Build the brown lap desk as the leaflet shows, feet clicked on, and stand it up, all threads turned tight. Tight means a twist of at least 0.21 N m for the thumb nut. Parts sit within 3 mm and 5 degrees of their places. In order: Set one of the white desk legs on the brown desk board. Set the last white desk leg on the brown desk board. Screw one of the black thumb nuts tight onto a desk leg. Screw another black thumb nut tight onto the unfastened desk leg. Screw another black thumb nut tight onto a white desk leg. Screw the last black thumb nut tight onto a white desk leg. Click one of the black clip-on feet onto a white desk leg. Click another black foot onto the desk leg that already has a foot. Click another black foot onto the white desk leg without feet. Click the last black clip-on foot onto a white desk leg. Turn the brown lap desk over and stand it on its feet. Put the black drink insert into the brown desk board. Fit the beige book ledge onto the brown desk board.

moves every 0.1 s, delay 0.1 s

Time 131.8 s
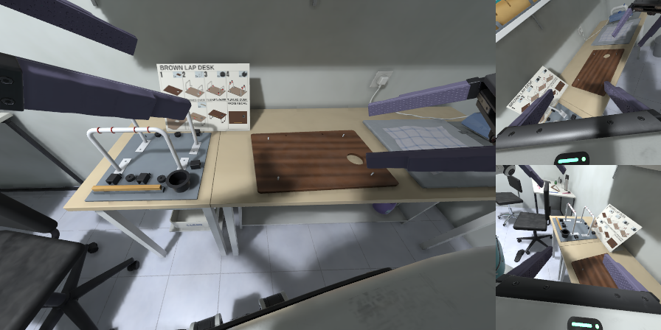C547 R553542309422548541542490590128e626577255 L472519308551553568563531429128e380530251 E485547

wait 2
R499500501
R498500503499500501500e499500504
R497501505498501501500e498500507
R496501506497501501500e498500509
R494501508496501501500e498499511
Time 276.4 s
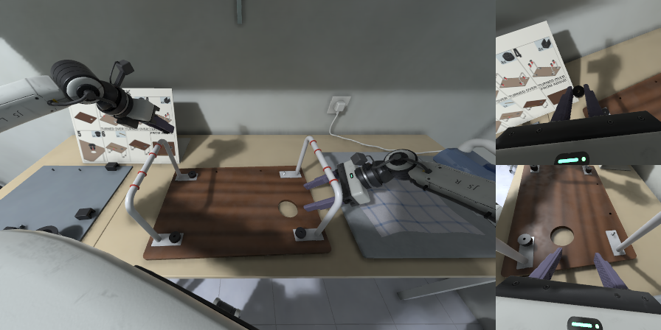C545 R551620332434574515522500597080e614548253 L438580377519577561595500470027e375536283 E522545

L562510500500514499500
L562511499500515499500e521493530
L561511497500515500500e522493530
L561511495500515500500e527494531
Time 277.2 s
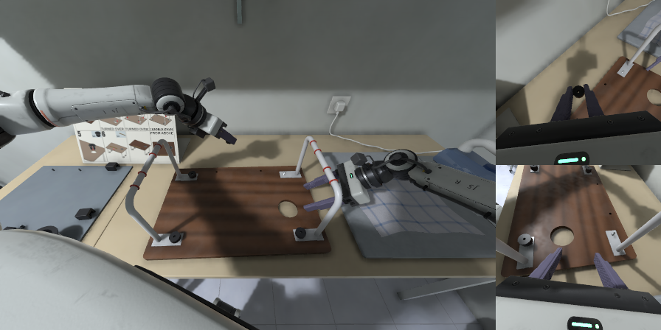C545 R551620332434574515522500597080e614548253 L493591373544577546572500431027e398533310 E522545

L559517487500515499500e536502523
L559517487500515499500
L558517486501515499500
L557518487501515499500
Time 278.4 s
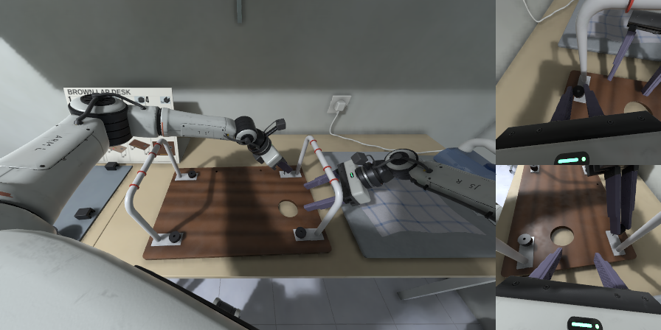C545 R551620332434574515522500597080e614547253 L540613362559577524538500407027e431542324 E522545

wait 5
L499500501
hold
hold
L500501500
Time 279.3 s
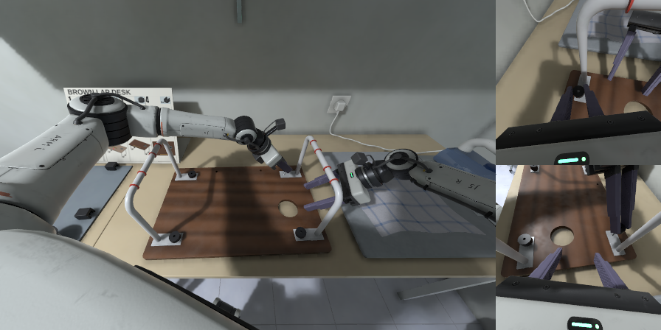C545 R551620332434574515522500597080e614548253 L539613362559577524538500407027e430542324 E522545

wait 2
L499504498
L499506497
L500505498501500499500
L500503500
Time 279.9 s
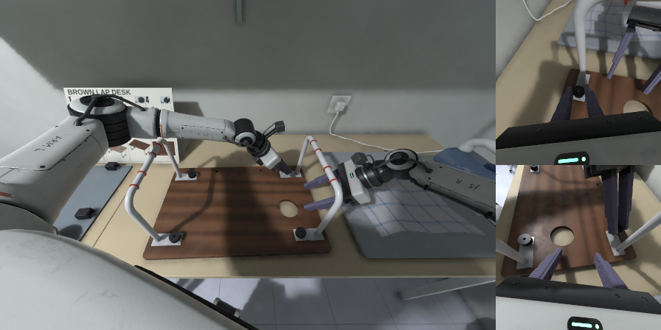C545 R551620332434574515522500597080e614548253 L539615361560576525538500407027e430543324 E522545

L500504500500500500500
L500506500
L500508500
L500508500
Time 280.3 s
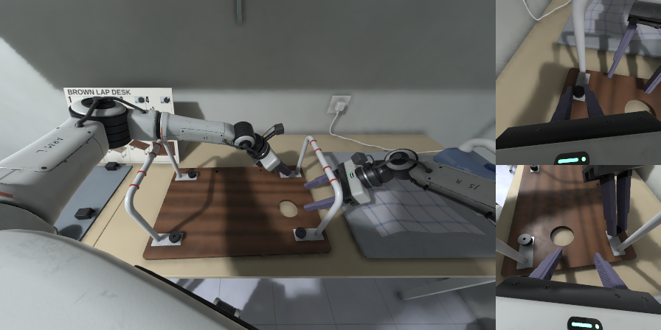C545 R551620332434574515522500597080e614548253 L539617361560576525538500408028e430544323 E522545

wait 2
L500503499499500500510
L500503499499500500505
hold
L500503499500500501500
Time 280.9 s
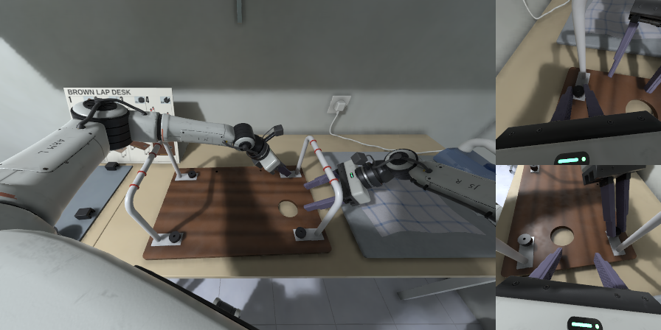C545 R551620332434574515522500597080e614548253 L539617361560576525538500408027e430544323 E522545

hold
hold
L496500498
L490499492
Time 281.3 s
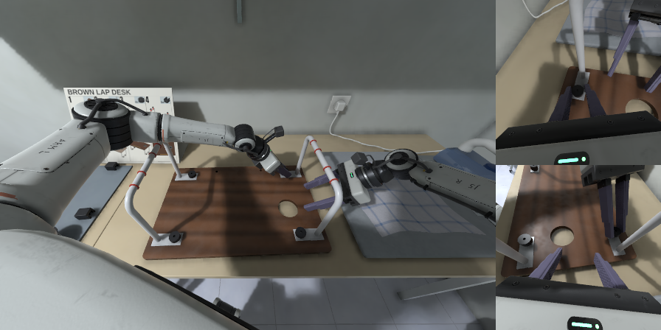C545 R551619332434574515522500597080e614547253 L539618361560576525538500408032e429544323 E522545

L497499494
L518500502
L526501509
L515501510
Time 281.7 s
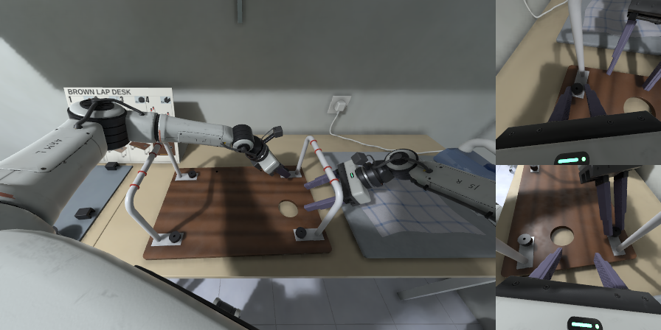C545 R551620332434574515522500597080e615547253 L541618361559576525539501408033e433544324 E522545

L494501504
L475501495e475495496
L473501489
L487500489
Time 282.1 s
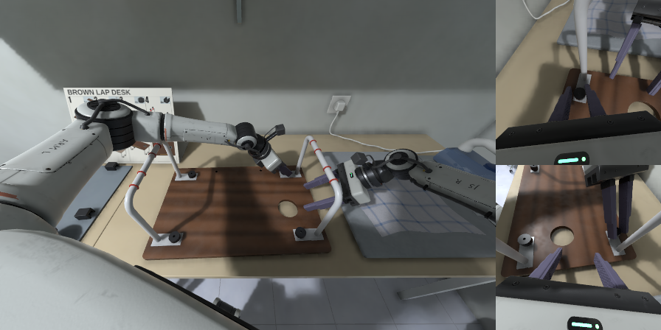C545 R551620332434574515522500597080e614548253 L538618361560576524538500407033e429544323 E522545

L509501494
L526501506
L529502510
L515502510
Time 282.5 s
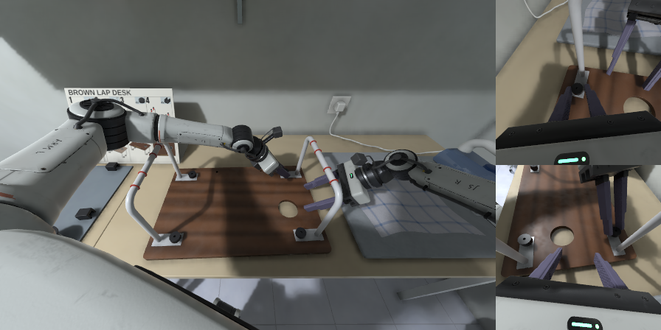C545 R551620332434574515522500597080e614548253 L541618361559576526539501408033e434545324 E522545

L493501505
L474500496
L474501489
L488501488
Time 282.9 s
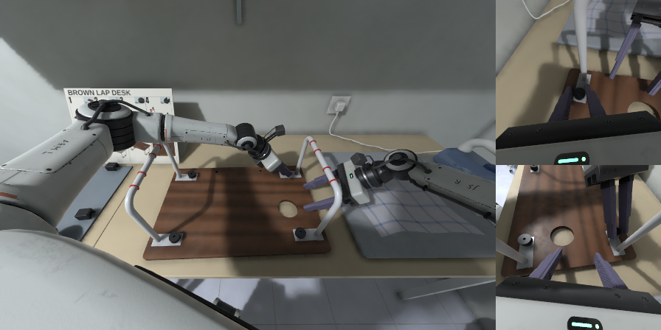C545 R551620332434574515522500597080e614548253 L537618361560576525538500407033e427545323 E522545

L508501495e508498502
L526501506e525498505
L528501510
L514501510
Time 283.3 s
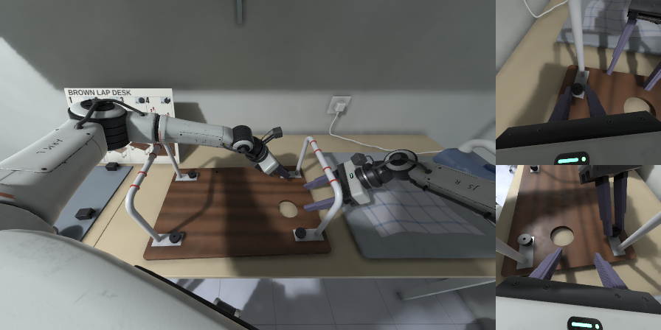C545 R551620332434574515522500597080e614548253 L541618361559576525539501408033e434544324 E522545

L494500504
L475501495
L474501489
L487501489
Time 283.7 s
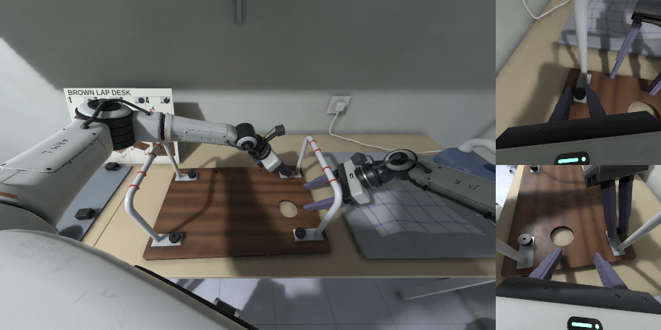C545 R551620332434574515522500597080e614548253 L537618361560576525538500408032e427544323 E522545

L508501494
L526501506
L528500510
L515500510
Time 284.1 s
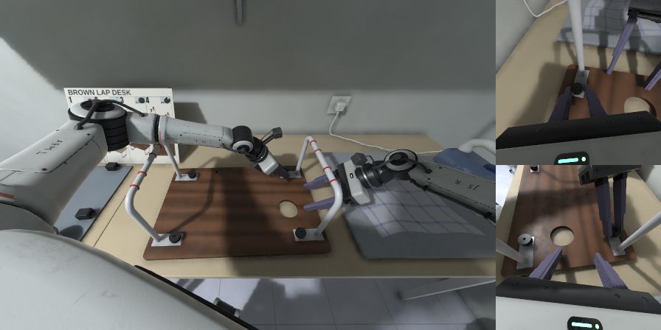C545 R551620332434574515522500597080e614548253 L541619361559577525539501408033e433545324 E522545

L495500504e497497500
L475500495
L474500489
L487501489
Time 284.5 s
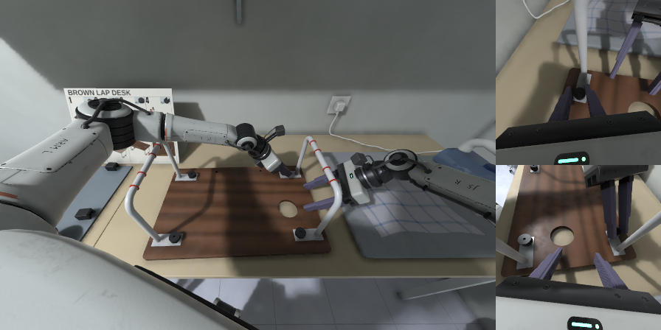C545 R551620332434574515522500597080e614548253 L537618361560576525538500408032e427544323 E522545

L508501494
L526501506
L528501510
L515501509
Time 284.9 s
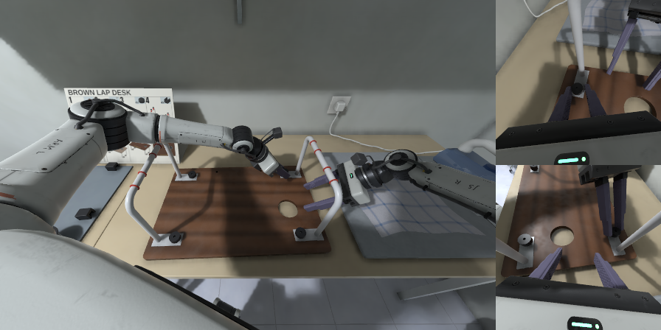C545 R551620332434574515523500597080e614548253 L541619361559577525539501408033e434545324 E522545

L495500504
L475500496
L474500489e472496495
L488501489e488495498
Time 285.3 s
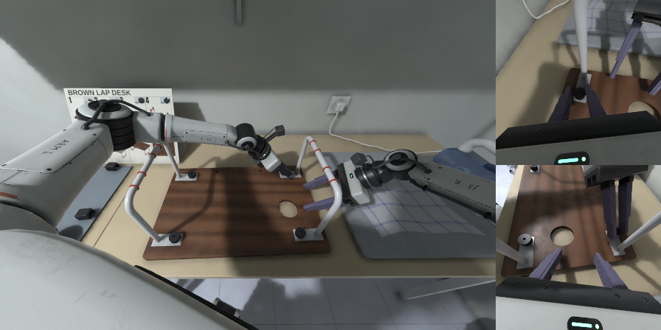C545 R551620332434574515522500597080e614548253 L538619361560576525538500407033e429545323 E522545

L509501494
L526501505
L529500510
L515500511
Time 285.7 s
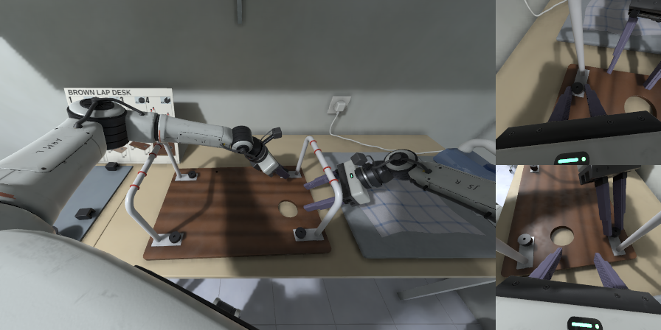C545 R551620332434574515523500597080e615548253 L541619361559577526539501408033e434544324 E522545

L503500508
L499501505
hold
hold
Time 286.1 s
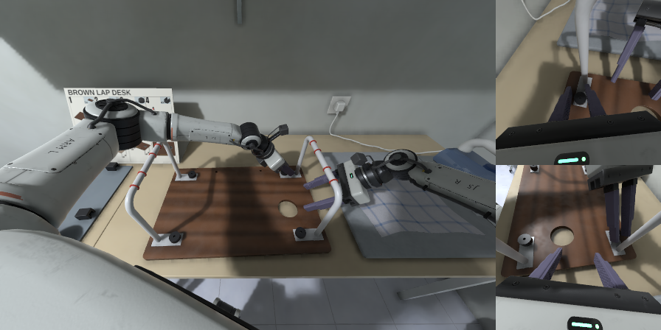C545 R551620332434574515522500597080e614548253 L543619364560577524538500407033e435545324 E522545

hold
L483501496
L470501489
L478501488
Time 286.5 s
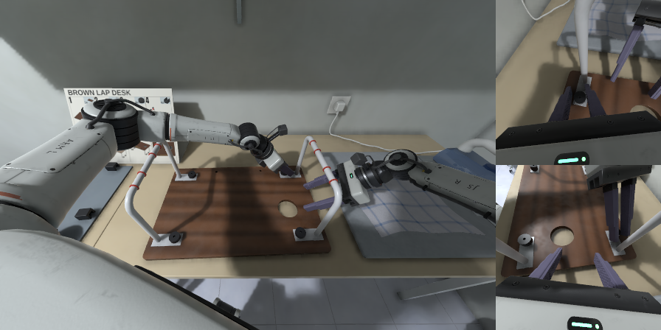C545 R551620332434574515522500597080e614548253 L538619362560576525538500407033e428544323 E522545

L497500491
L518501500
L530501509
L522502510e524500504
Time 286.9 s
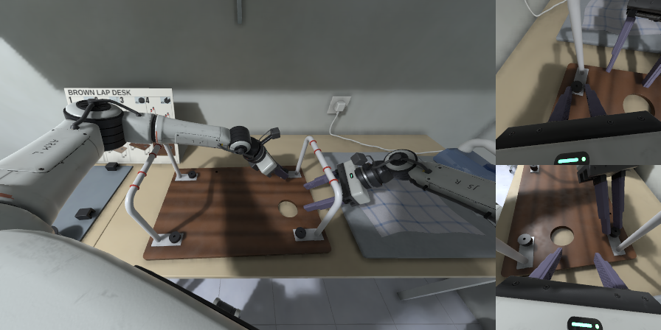C545 R551620332434574515523500597080e614548253 L538618360560576526539501408032e429544323 E522545

L505501508e506497501
L483501500
L471501491
L479501488
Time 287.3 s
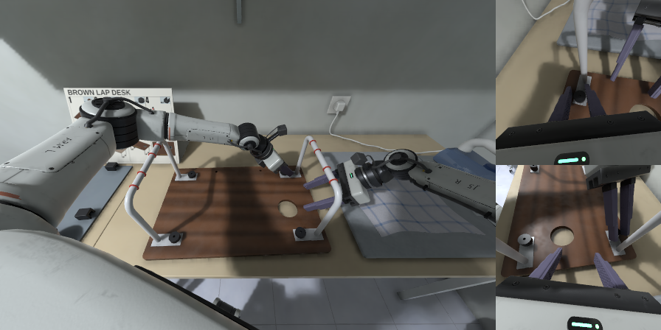C545 R551620332434574515522500597080e614548253 L540618362560576525538500408033e432544324 E522545

L497501491
L518501500
L530501509
L522502510
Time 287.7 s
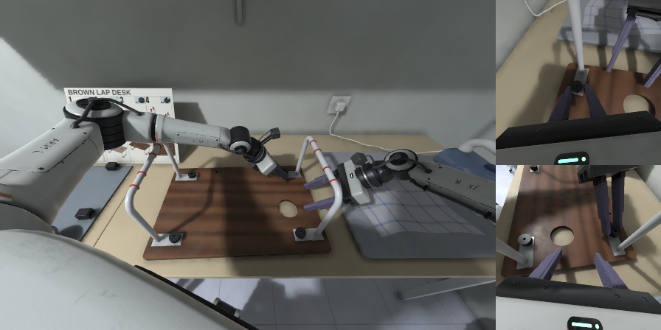C545 R551620332434574515523500597080e614548253 L538618360559576526539501408033e429544323 E522545

L505501507
L483501500
L471500492
L479500489
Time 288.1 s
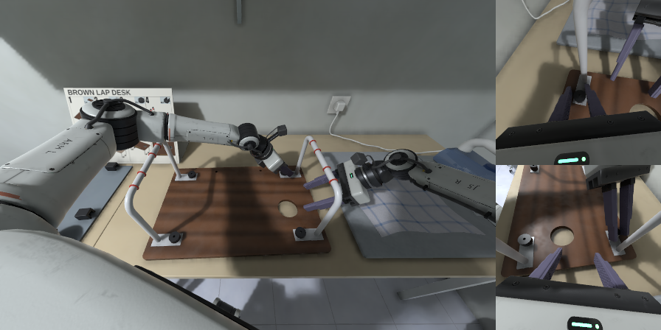C545 R551620332434574515522500597080e614548253 L538619362560576525538500408033e428544323 E522545

L498500491e495497499
L518501499e518498504
L530501509e529501505
L522502510e522503503
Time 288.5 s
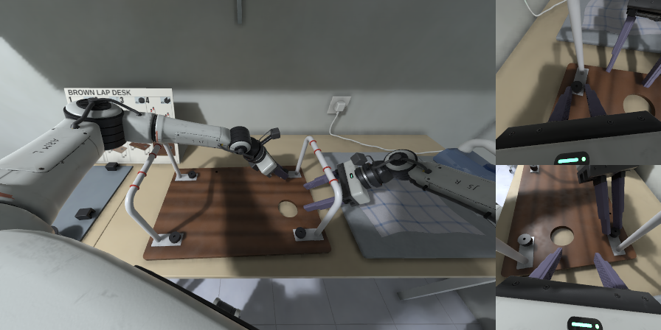C545 R551620332434574515523500597080e614548253 L538618360560576526539501408033e429543323 E522545

L505501508e507501501
L483501500
L472500491
L479500488
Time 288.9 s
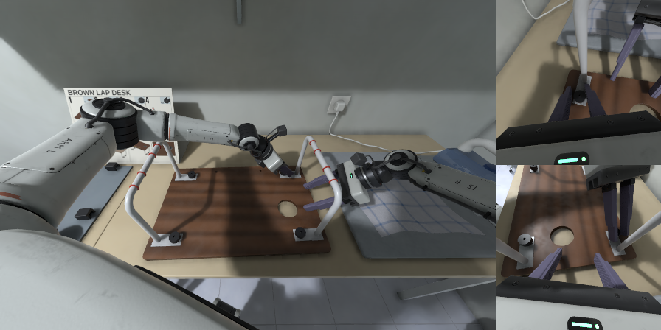C545 R551620332434574515523500597080e614548253 L538619362560576525538500408033e428544323 E522545

L497501491
L518501499
L530501509
L522502510
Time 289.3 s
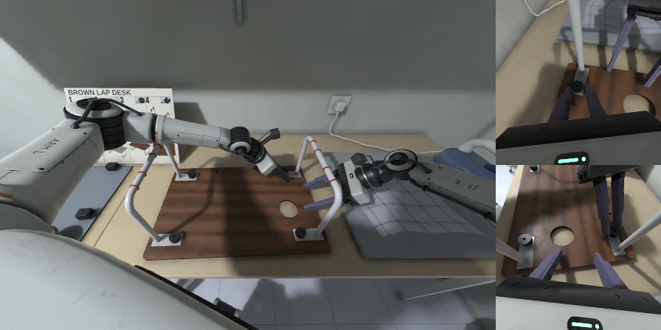C545 R551620332434574515523500597080e614548253 L539619361559576526539501408033e433544324 E522545

L505501508
L484501500
L472500491e473494496
L479500488
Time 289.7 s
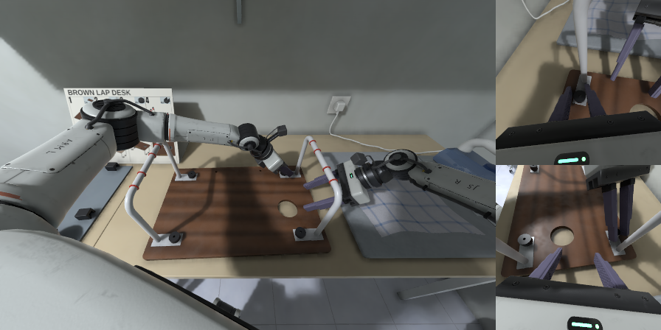C545 R551620332434574515523500597080e614548253 L540619362560576525538500407033e432545324 E522545

L498500490
L518501499
L530501508
L522503510
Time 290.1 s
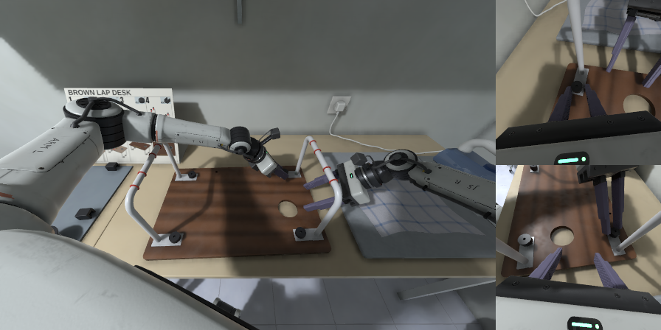C545 R551620332434574515523500597080e614548253 L538618360559576526539501408033e429543323 E522545

L506501508
L484501500
L473501492
L487501493
